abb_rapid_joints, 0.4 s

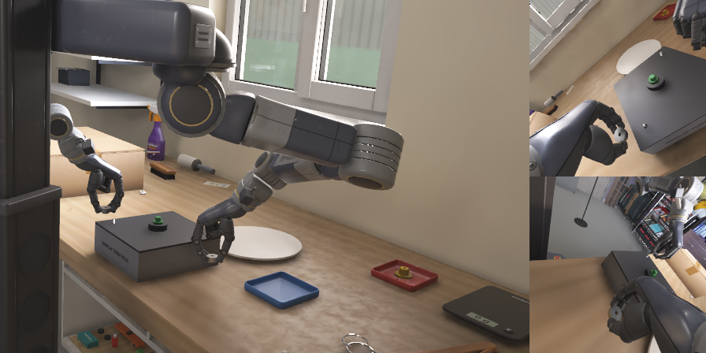R joints 66 76 -114 105 105 -51 -68, 347 -155 61, 1 0 -100, -9 100 0, 18, tips 15 29 124, 24 61 125, 6 64 125, -10 41 57, -22 41 52. L joints 76 54 -103 122 40 -64 21, 400 155 101, 0 0 -100, -87 49 0, 17, tips 15 -31 124, 24 -65 125, 6 -63 125, -10 -42 56, -22 -42 51. Torso joints 552. Base. Camera -739 -602 523, 93 29 -23, 32 -94 9
T_ROB_R: MoveAbsJ [66.0,76.0,-114.0,105.3,105.0,-50.9,-67.8], vmax, fine, tool0;
T_ROB_R: g_MoveTo 18.2;
T_ROB_R: Set_thumb [15.3,29.3,124.1];
T_ROB_R: Set_index [24.2,61.4,124.6];
T_ROB_R: Set_middle [6.1,63.7,125.3];
T_ROB_R: Set_ring [-9.6,41.3,56.9];
T_ROB_R: Set_little [-21.7,41.4,51.7];
T_ROB_L: MoveAbsJ [75.9,54.0,-103.4,122.4,40.4,-64.1,20.7], vmax, fine, tool0;
T_ROB_L: g_MoveTo 17.5;
T_ROB_L: Set_thumb [15.3,-31.5,124.0];
T_ROB_L: Set_index [24.5,-64.8,125.4];
T_ROB_L: Set_middle [6.3,-63.2,124.9];
T_ROB_L: Set_ring [-10.1,-42.1,56.4];
T_ROB_L: Set_little [-21.9,-42.0,51.2];
Set_torso [551.6];
Set_base [0.0,0.0,0.0];

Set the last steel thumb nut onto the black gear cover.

T_ROB_R: MoveAbsJ [54.3,77.6,-105.0,97.3,112.4,-64.4,-77.8], vmax, fine, tool0;
T_ROB_R: g_MoveTo 3.4;
T_ROB_R: Set_thumb [15.5,43.3,120.2];
T_ROB_R: Set_index [22.7,56.3,122.9];
T_ROB_R: Set_middle [5.7,55.7,122.3];
T_ROB_R: Set_ring [-10.6,42.4,55.8];
T_ROB_R: Set_little [-21.1,40.8,52.2];
T_ROB_L: MoveAbsJ [68.9,50.3,-103.3,128.0,32.2,-72.5,30.9], vmax, fine, tool0;
T_ROB_L: g_MoveTo 3.0;
T_ROB_L: Set_thumb [17.2,-51.7,116.7];
T_ROB_L: Set_index [22.2,-54.0,122.1];
T_ROB_L: Set_middle [5.6,-53.6,121.2];
T_ROB_L: Set_ring [-10.1,-42.6,55.9];
T_ROB_L: Set_little [-21.4,-41.9,51.1];
Set_base [0.0,0.1,0.0];
